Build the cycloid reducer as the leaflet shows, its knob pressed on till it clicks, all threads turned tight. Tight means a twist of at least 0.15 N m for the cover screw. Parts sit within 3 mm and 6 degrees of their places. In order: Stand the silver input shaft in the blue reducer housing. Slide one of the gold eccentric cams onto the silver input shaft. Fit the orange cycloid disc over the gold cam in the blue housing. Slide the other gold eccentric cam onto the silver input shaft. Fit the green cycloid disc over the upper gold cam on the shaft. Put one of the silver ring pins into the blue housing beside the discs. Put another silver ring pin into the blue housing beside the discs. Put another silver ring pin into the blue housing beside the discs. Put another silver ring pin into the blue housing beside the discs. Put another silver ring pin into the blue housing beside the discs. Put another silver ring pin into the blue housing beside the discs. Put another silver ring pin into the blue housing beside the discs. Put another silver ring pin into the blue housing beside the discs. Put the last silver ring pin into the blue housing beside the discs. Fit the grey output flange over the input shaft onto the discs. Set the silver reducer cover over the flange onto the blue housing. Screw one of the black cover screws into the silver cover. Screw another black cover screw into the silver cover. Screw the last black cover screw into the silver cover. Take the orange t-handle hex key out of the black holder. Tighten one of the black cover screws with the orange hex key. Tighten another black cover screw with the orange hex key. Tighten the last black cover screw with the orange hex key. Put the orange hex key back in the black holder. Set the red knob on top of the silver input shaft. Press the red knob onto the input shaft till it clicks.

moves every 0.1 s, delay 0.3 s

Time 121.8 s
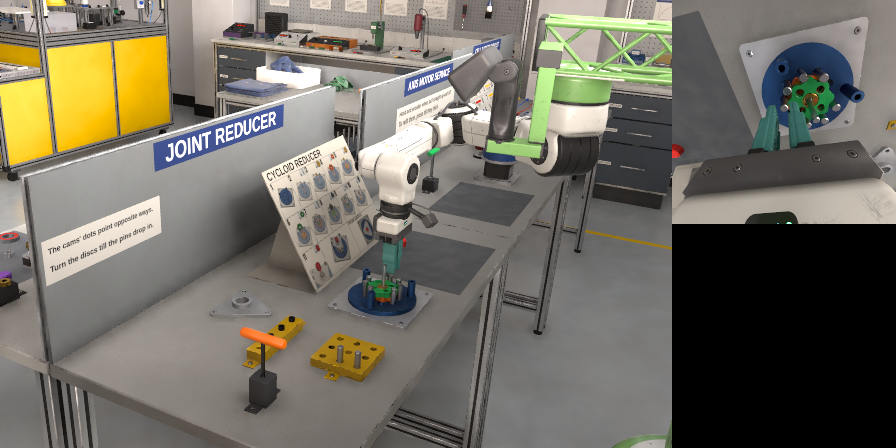C521 R540659599500600500456500410017e582590669

R484481451500492500500e451492465
R483489448500492500500e451498461
R482495446500493500500
R482500446500493500500
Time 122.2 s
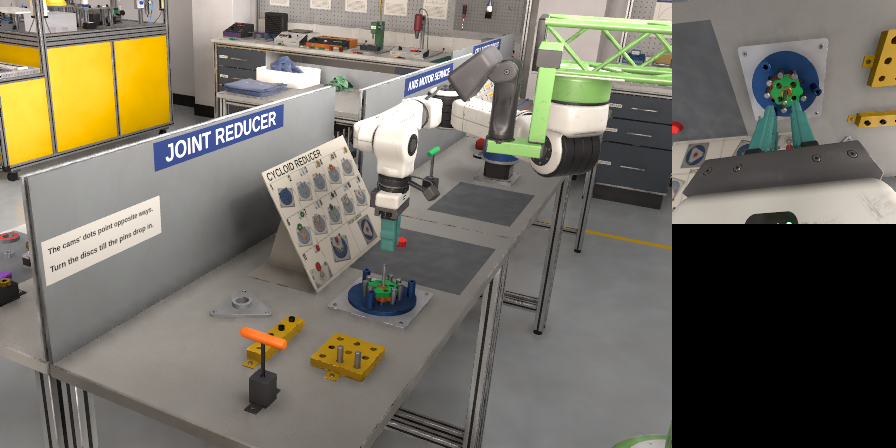C521 R536642588500600500466500406022e570580663

R482505446500493500500
R483506447499493501500
R483509447499494501500
R482511447500494501500
